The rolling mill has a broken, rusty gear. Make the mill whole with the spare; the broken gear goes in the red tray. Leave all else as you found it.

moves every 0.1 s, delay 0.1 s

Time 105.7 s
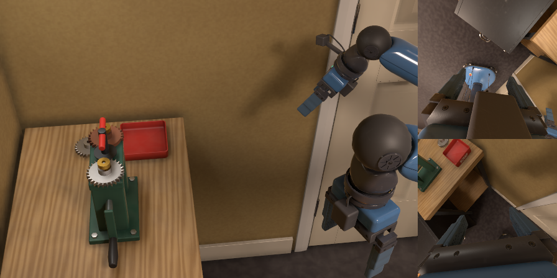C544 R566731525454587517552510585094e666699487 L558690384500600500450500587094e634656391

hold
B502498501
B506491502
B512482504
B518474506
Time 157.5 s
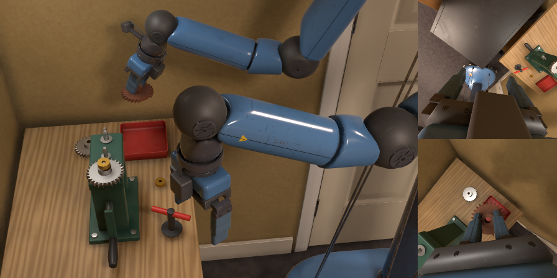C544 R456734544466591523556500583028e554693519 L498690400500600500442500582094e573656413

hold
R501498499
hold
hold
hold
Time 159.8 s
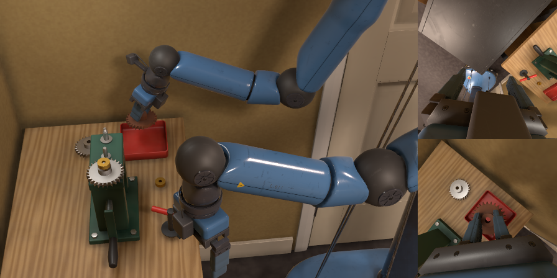C544 R456760544466591523556500583028e555719519 L498716399500600500442500582094e574682413

R501517500e501520500 L500519500e500519500
R501515500e500520500 L500516500e499518500
R501510500e499519500 L501511500e498517500
R500504500e499511500 L501505500
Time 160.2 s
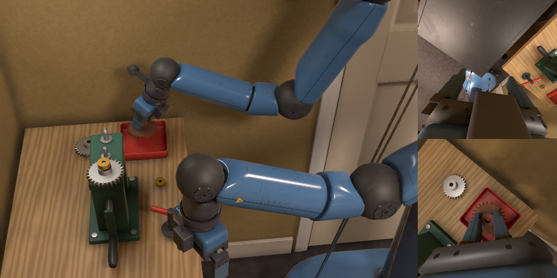C544 R456768544466591523556500583028e555728519 L498724400500600500442500582094e573690413

hold
hold
hold
hold
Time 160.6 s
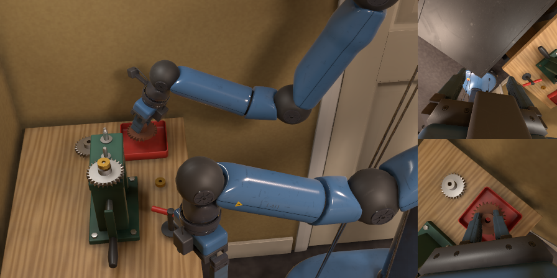C544 R456769544466591523556500583028e554728519 L498725400500600500442500582094e573691413

R501505500
R501512500500501500500
R501517500
R501519499
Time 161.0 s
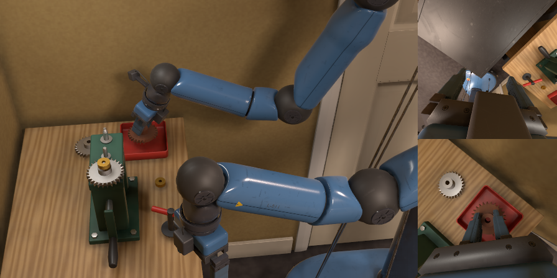C544 R456773544466591523556500583028e555728519 L498725399500600500442500582094e573691413

R501515499
R500509500
R500503500
hold
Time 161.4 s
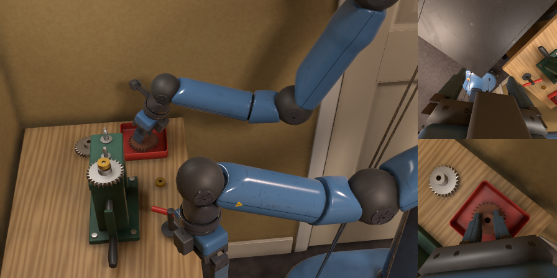C544 R456779544466591523556500583028e555729519 L498725400500600500442500582094e573691413

hold
R501500500500500500512
hold
hold
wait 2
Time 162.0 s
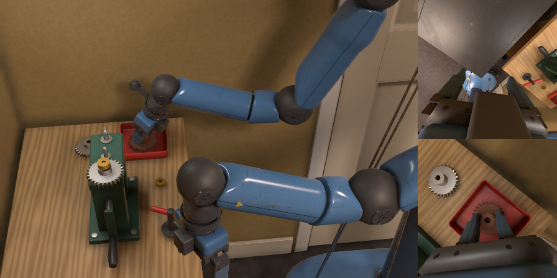C544 R456779544466591523556500583040e555729519 L498725399500600500442500582094e573691413

hold
R500495500
R500487500
R494481499500500501500
R484479497501499501503
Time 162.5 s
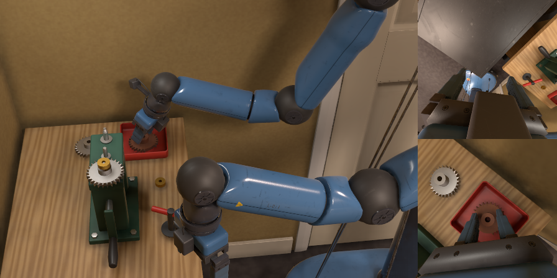C544 R456775544466591523556500583040e554728519 L498725399500600500442500582094e573691413

R470482494501498502506
R454488492501497502500
R445493491502497502509
R445495491502497503500
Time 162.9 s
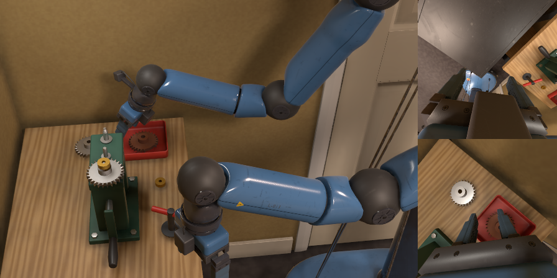C544 R440769542463590523554500584049e538720519 L498725399500600500442500582094e573691413

R455496493502497503500
R469496495
R483498497500499502500
R493499499
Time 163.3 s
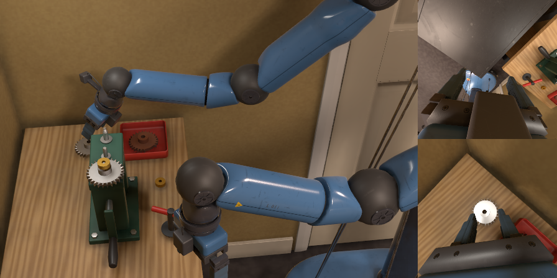C544 R422767539459588524551500586049e525710519 L498725399500600500442500582094e573691413

R498499500
R499499500
hold
hold
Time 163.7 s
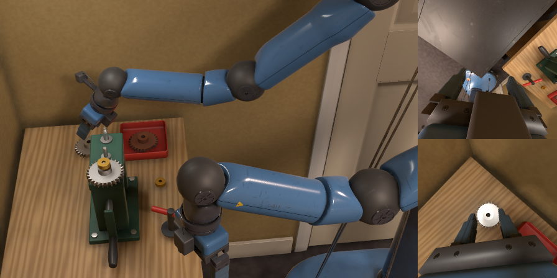C544 R421767539458588524551500586049e525710519 L498725399500600500442500582094e573691413

hold
R499507500
R498514501
R496520502
R496523502501500500500
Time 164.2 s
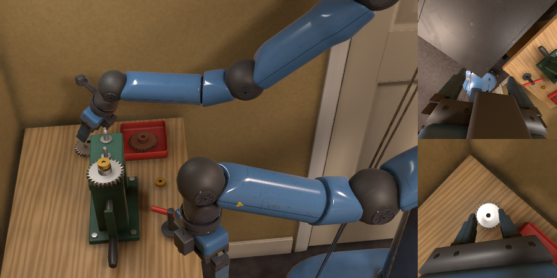C544 R420772539458588524551500586049e523708519 L498725399500600500442500582094e573691413

R496519502
R498514501500500500460
R499507501500500500460
R500502500500499500460
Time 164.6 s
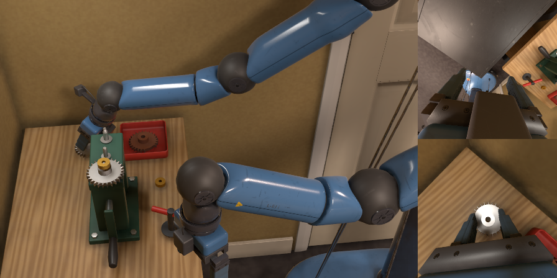C544 R419780540459588525551500586049e519703520 L498725399500600500442500582094e573691413

hold
R501500500500500500460
R500500500500501500471
hold
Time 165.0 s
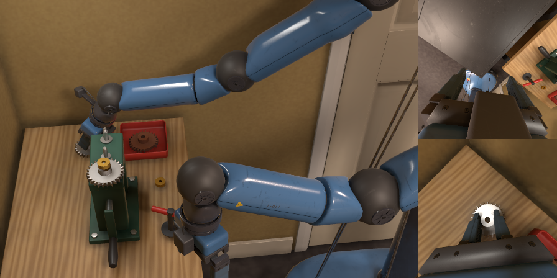C544 R419780540458588525550500587029e519703520 L498725399500600500442500582094e573691413

hold
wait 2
R500498500 L500498500
R500493500e500494501 L500494500e500494500
R500486500e500486501 L501487500e500486500
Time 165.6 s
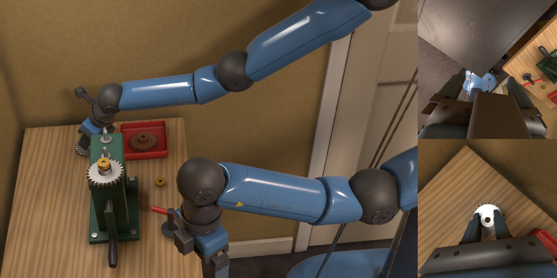C544 R419780540459588525551500586029e519703520 L498724399500600500442500582094e573690413

R500477500e500481501 L501480500e500481500
R502472500e503483500 L502475500e499478500
R501471500e504483500 L502474500e499477500
R500475500e502481500 L501477500e500479500
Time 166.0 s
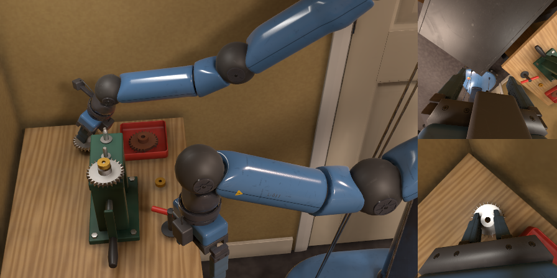C544 R419770540459588525551500586029e520695520 L498715400500600500442500582094e573681413

R500478500e500480500 L500480500e500480500
R500477500e501481500 L500479500e500479500
R500476500e501481500 L501479500e500479500
R501478500e500480500 L501479500e500480500
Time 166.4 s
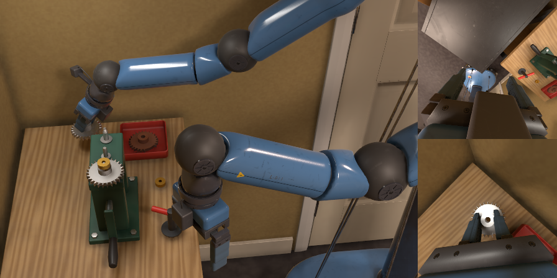C544 R419761540459588525551500586029e520686520 L498706400500600500442500582094e573672413

R501479500e500480500 L502480500e500480500
R501479500e500480500 L501480500e500480500
R500478500e500480500 L501480500e500480500
R500478499e500480500 L501480500e500480500
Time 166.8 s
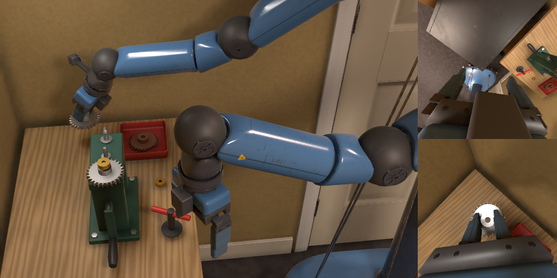C544 R419752540459588525551500586029e520676520 L498697400500600500442500582094e573663413

R500480499e500480500 L501482500e501481500
R501485500e498478500 L501486500e501482500
R501491500e498485501 L501493500e501490500
hold
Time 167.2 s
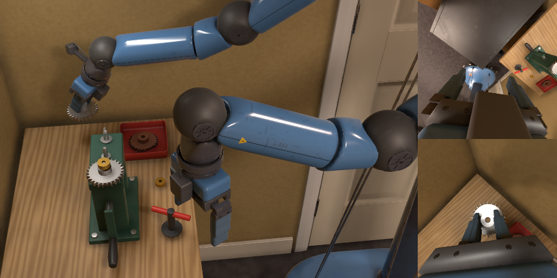C544 R419745540459588525551500586029e519668520 L498690400500600500442500582094e573656413

hold
hold
hold
R505491492500498500500
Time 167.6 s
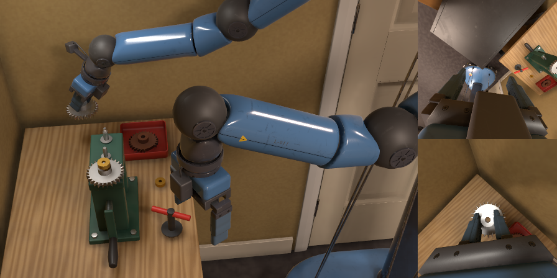C544 R418745540459588525551500586029e519668520 L498690400500600500442500582094e573656413

R510482483500496500500
R515473474500494501500
R519466466500493501500 L502499499
R523462459500492500500
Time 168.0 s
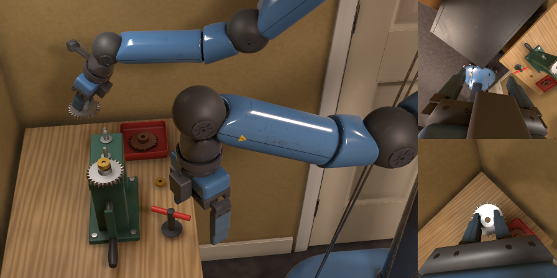C544 R423737531457588522544500590029e530679515 L498690400500600500442500582094e573656413

R524460455500491500500
R524461455501490500500
R524465456501491500500
R521475461500493500500
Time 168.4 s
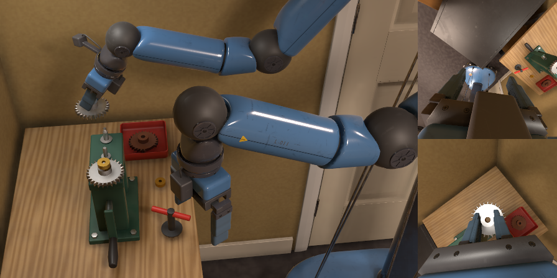C544 R433720512454588516532499595029e539685509 L498690399500600500442500582094e573656413

R517486468500494500500
R513501475500495500500
R511513481500497500500
R507513489500498501500
